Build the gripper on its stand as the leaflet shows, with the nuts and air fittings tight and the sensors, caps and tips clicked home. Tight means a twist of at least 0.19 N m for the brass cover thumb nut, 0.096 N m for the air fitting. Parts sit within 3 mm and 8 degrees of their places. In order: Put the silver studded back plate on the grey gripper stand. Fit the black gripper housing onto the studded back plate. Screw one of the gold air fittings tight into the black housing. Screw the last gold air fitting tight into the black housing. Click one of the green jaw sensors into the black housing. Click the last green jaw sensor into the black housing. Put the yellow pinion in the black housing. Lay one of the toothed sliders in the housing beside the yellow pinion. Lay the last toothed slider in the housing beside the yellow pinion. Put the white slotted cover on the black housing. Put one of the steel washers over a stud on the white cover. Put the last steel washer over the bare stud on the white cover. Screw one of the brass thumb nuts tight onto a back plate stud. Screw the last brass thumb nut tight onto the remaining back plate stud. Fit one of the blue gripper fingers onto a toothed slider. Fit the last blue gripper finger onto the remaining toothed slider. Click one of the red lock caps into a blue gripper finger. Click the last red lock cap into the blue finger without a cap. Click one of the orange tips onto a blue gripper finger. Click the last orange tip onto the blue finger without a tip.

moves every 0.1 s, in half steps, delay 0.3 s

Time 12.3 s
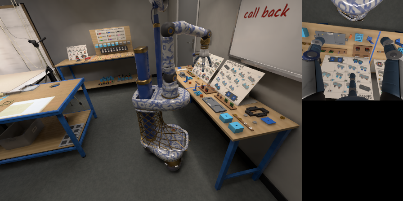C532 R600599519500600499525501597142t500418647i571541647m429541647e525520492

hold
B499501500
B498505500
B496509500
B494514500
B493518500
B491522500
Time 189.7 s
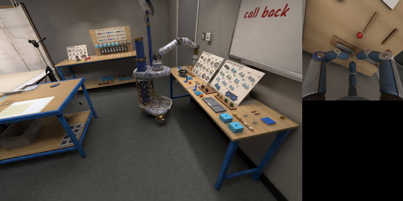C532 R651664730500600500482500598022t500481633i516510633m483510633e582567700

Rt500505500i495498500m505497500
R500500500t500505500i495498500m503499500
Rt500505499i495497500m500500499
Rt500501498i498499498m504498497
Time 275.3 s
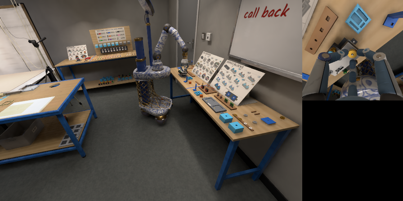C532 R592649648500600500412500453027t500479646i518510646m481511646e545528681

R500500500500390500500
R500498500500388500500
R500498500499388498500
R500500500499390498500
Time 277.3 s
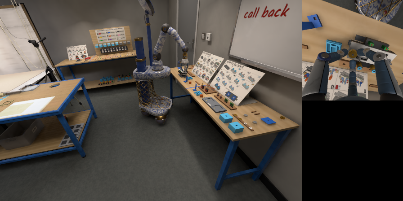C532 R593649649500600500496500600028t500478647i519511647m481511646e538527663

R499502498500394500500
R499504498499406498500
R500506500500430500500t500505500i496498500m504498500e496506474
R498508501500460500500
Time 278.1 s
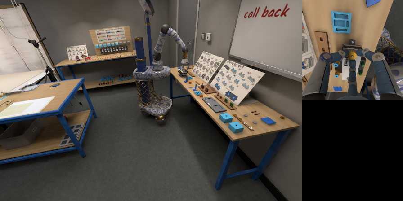C532 R593650649500600500403500523022t500481647i516509647m483510647e537528655

Rt500504498m505497497
R500500500t500505498i496497498m506496497
Rm507496497
R500500500500512500500i495497498
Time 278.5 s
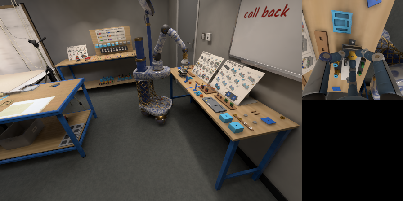C532 R593651649500600500403500522021t500481646i515509646m484510646e537529655

R500500500500534500500
R500500500502560499500
R500500500502586499500
R500500500500602500500t500505498i494498497m506494497
R500500500500606500500t500506498i493498497m507493496
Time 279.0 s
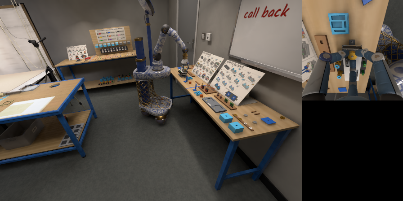C532 R593651649500600500408500540020t500482646i515508646m484510646e537528656

R501500497500606500500t500507497i491497496m508492495
R502500499500606500500m507491495
R502500499500606500500m508491495
R500498500500606500500
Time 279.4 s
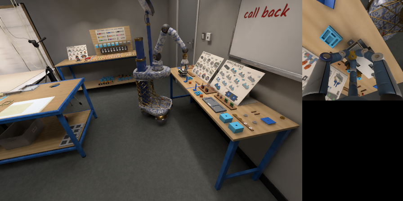C532 R593651649500600500461500592020t500482646i515508646m485511646e538528659

R500498500500606500500
R501500497502606499500
R501500497502606499500
R501500497501606502500
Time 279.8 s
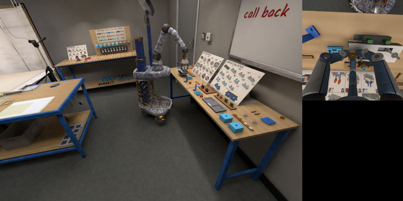C532 R593651649500600500540500591019t500483646i515508646m484510646e539527663

R500500500501606502500i489496495
R500500500500606500500
R499500498500606500500
R499500498502606499500
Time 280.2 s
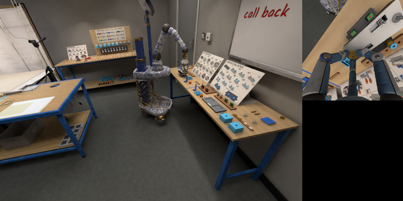C532 R593651649500600500594500534019t500483646i516508646m485509645e541527666

R499500498503606501500
R499500498501608502500
R499500498501608502500
R499500498500606500500m507494496
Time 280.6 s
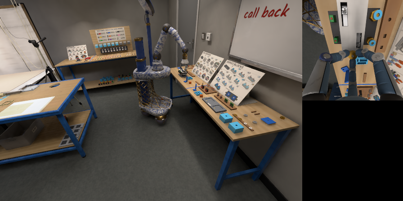C532 R593651649500600500589500455019t500483646i516508646m485509645e542527670

R499500498500606500500
R498500501500606500500
R498500501501606502500
R499500498503606501500
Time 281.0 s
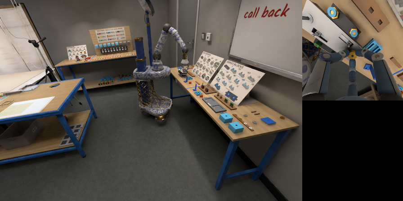C532 R593651649500600500528500404019t500482646i515508646m485508645e543527673

R499500498500606500500
R498500501501606502500
R498500501501606502500
R498500501501606502500
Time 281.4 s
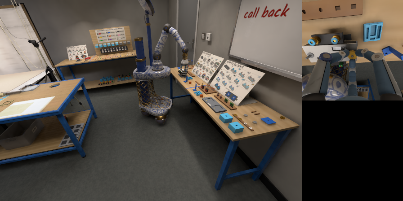C532 R593651648500600500449500414019t500482646i515508646m484508645e544528676

R498500501501606502500
R500502500501604502500i490497496m507496497e514508531
R500502500500592500500
R498500501500570500500
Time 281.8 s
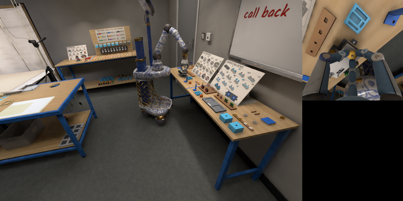C532 R592651648500600500402500478019t500482646i515508646m484508645e546529681

R498500501501544502500
hold
hold
hold
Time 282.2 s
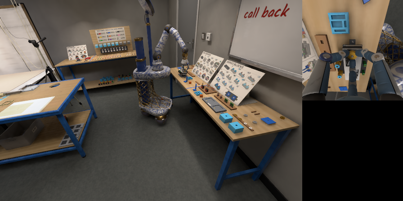C532 R592651648500600500408500539019t500482646i514508646m484508646e548530686

Rt500504498i495499498m504497498
R500500500500500500500t500501500i499500500m501500500
Rt500499500i501500500m499501500
Rt500498500i501501500m498501500
Ri501501500
hold
R500496500500490500500
R500488500499474498500i502501500
R500488500499448498500t500499500m500501500
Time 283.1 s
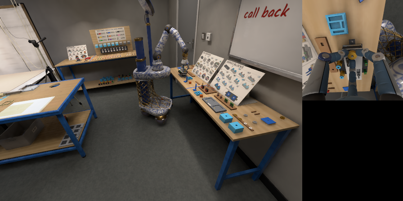C532 R592651648500600500410500543024t500480646i516509646m482509646e549530687

R500494500499418498500i502501500m499501500
R502498499497398499500m499501501
R500498500498390501500i501501501
R498498501500388500500
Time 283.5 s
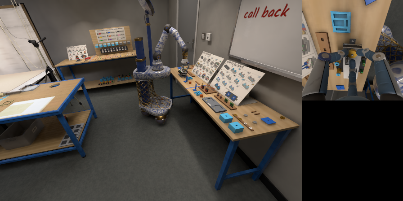C532 R592649649500600500403500522025t500479646i518510646m482510646e547529685

R499500498499388498500i500501500
R499500498499388498500t500499501
R500500500500390500500
R500498500500390500500
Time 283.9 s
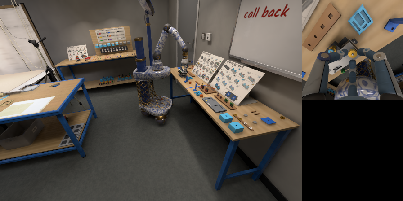C532 R592649649500600500417500444028t500479646i519511647m481511647e545528681

R500498500499388498500
R500500500499388498500
R500500500500388500500
R500500500500388500500
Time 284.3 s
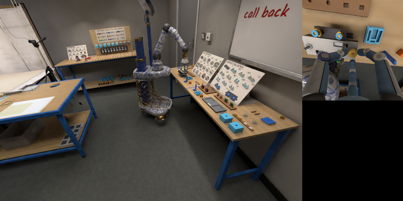C532 R592649648500600500487500401028t500478647i519511646m481511647e543527676

R500498500500390500500
R500498500499390498500
R502500499499388498500
R500500500498388501500
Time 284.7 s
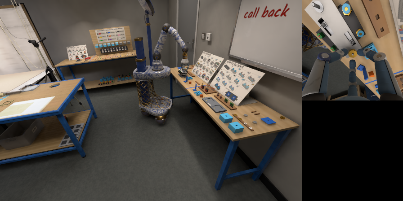C532 R592649649500600500567500426028t500478647i519511646m481511647e541527673

R500500500498388501500
R500500500500390500500
R499500498500390500500
R500500500499388498500
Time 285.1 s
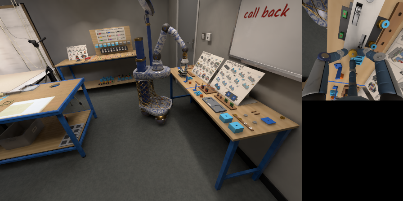C532 R593649649500600500600500502028t500478647i519511646m481511647e540527670

R500500500497388499500
R500498500498388501500
R500498500500388500500
R500500500500390500500
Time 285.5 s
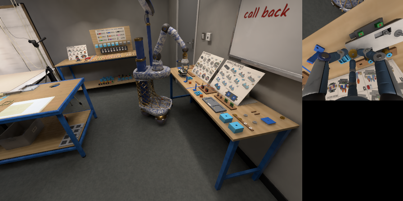C532 R593649649500600500565500576028t500478647i519511646m481511647e539527666

R500500500498390501500
R500500500500388500500
R499500498500388500500
R499502498499396498500
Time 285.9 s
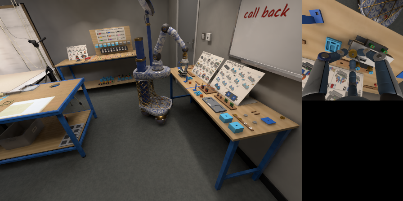C532 R593649649500600500485500599028t500478647i519511646m481511647e538527663

R500506500500408500500
R500508500500430500500t500506500i496497500m505498500e499506475
R500508500500460500500e499506475
R498506501500484500500m504498500e501504486
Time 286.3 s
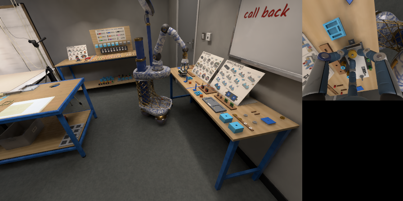C532 R593649649500600500417500555028t500478647i519511646m481511647e537527659

R500504500t500502498i498499498m504498497
R499502498500500500500t500506496i494497496m508495495
hold
Rt500505498i496498498m506496497
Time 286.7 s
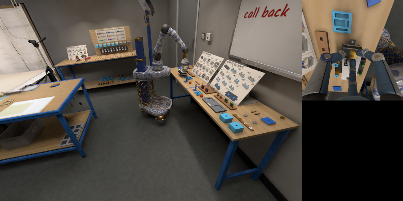C532 R593651649500600500403500523022t500482648i516509647m483510647e537528655

hold
R500500500m507495497
R500500500500512500500
R500500500500534500500
R500500500500560500500
R500500500500586500500
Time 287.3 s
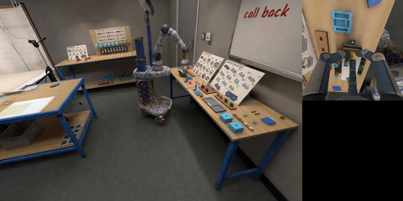C532 R593651649500600500403500524020t500482646i515508645m484510646e537529655

R500500500500602500500t500506497i495498498m507494496
R500500500500606500500i494498497m508493495
R500500500500606500500t500507497i492497497m509492495
R500500500500606500500m508491495
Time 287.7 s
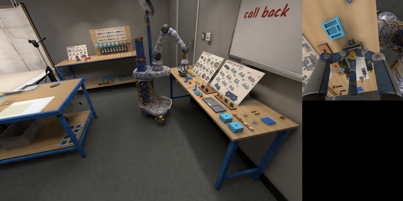C532 R593651649500600500428500569020t500482646i515508645m484510646e538528657

R499500498500606500500
R501500497502606499500
R502500499502606499500
R500500500500606500500
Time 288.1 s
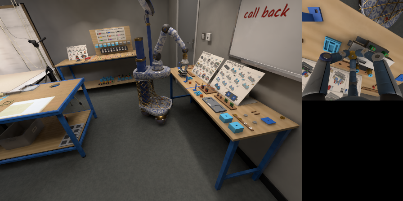C532 R593651649500600500501500600019t500483646i515508645m484510646e539527661

R500500500501606502500
R500500500501606502500i490497496
R501502497500606500500
R500502500500606500500
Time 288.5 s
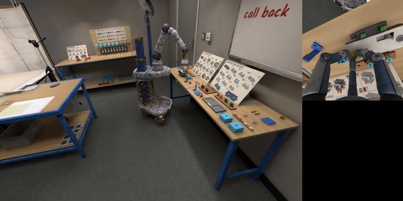C532 R593651649500600500573500568019t500483646i516508646m485509645e540527665

R500500500502606499500
R499502498502606499500
R499502498501606502500m507495496
R500502500501606502500
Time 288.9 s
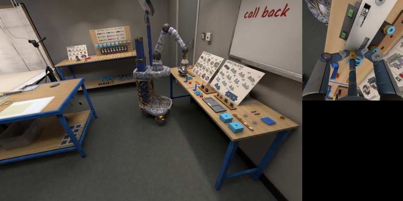C532 R593651649500600500600500494018t500483646i515508645m485508645e541527668

R499502498501608502500
R499500498500606500500
R500502500500606500500
R500502500502606499500
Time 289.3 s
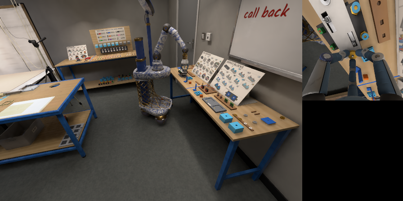C532 R593651649500600500564500423019t500483646i516508646m485508645e542527671

R499502498503606501500
R499502498501606502500
R500502500501606502500e511506526
R498502501501606502500
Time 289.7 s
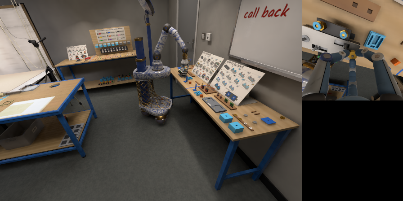C532 R593651649500600500488500401019t500483646i515508646m485508645e544527675

R498502501501606502500
R498502501501606502500
R498502501501606502500m507496498
R498502501501606502500
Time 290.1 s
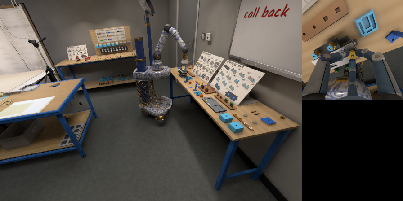C532 R593651648500600500420500441019t500483646i515508645m485508645e546528680

R498502501501592502500
R498504501501570502500
R500504500501544502500
R500502500498518501500
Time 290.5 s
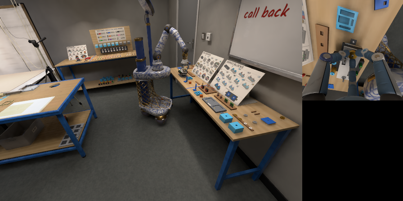C532 R593651648500600500401500516019t500483646i515508645m485508646e548530685

hold
hold
Rt500505498i493499497m506496497
Rt500502499i497499499m502499499
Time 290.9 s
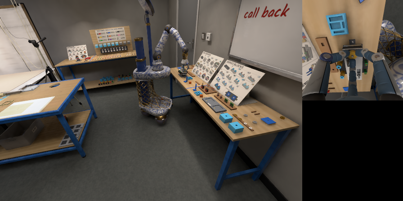C532 R593650648500600500410500543019t500483646i515508645m485509646e549531688

Rt500499500i501500500m499500500
Rt500499500i501501500m499501500
Rt500498500i502501500m499501500
Rt500498500m499501500
Ri501501500
hold
R500500500500496500500m499500500
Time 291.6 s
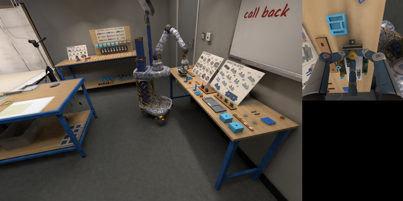C532 R592651648500600500410500543024t500480646i517509646m483510646e549531688

R500500500500482500500t500499500i501501500m499501500
R500500500500464500500
R500500500500438500500t500499500i501501500m499501500
R500500500500418500500i501501501
R500502500499410498500
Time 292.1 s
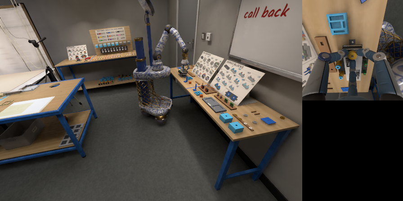C532 R592651648500600500407500537025t500479646i518510646m482510646e549531687

R500502500499408498500
R500500500499416498500
R500500500500430500500t500502500i497499500m502499500
R499502498500454500500t500504500i495498500m504498500
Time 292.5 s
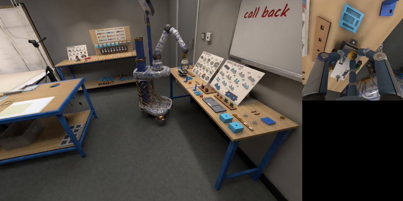C532 R593651648500600500402500481028t500479646i519511646m481511646e548529683

R500502500500478500500i495498500
Rt500499500i495497500m504497500
Rt500499500i499499499m500499500
R500500500502500499500t500507497i491494495m508495496
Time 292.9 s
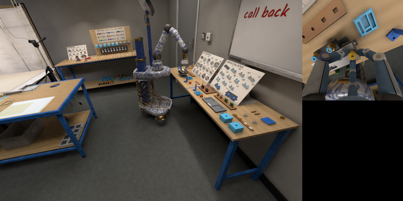C532 R593652648500600500425500434025t500480646i517510647m482511646e546529680

R500500500t500515494i483490489m516490490
R500500500500500500500t500519491i477486485m522487486
hold
Rt500512495i485490492m515491492
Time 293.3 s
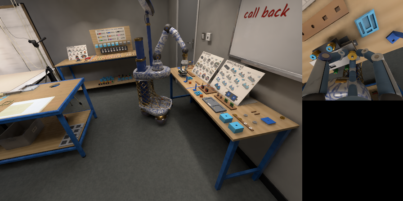C532 R592652648500600500427500432021t500481646i515509647m484509647e546529679

Rm514491492
R498498501500502500500
R500500500500516500500
R500500500500532500500
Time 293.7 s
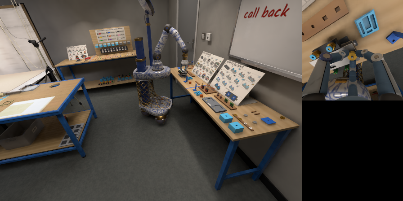C532 R593652648500600500427500432019t500482646i514509646m486509646e547529679

R500500500500544500500t500513494i484490490m515490491
R500500500501552502500t500512494i484492491m514491492
R500500500501554502500
R500500500500552500500i484493491m513490492
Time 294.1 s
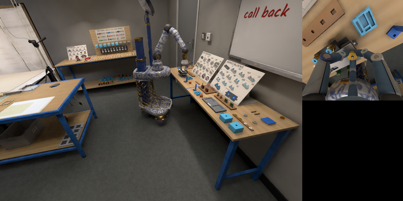C532 R592652648500600500416500445019t500482646i515508646m486509646e547529680

R500500500500546500500
R500500500500536500500
R500500500500520500500
Ri483494491m513489492
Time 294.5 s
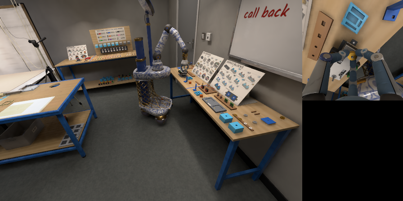C532 R592652648500600500402500482018t500482646i515507646m486510646e548530683

hold
Rt500513493i481493489m515488490
Rt500515492i479491488m517487489
Rt500517491i477490486m519486487
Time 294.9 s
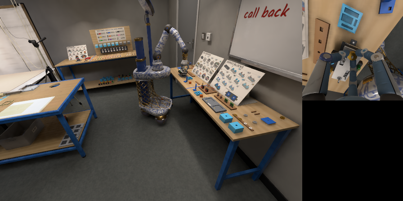C532 R592652648500600500400500495018t500482646i515508646m486509646e548530684

R500498500500504500500
R500498500500518500500
R500500500501534502500t500514493i480492489m516487490
R500500500501546502500t500511494i483494491m513489492
R500498500500552500500
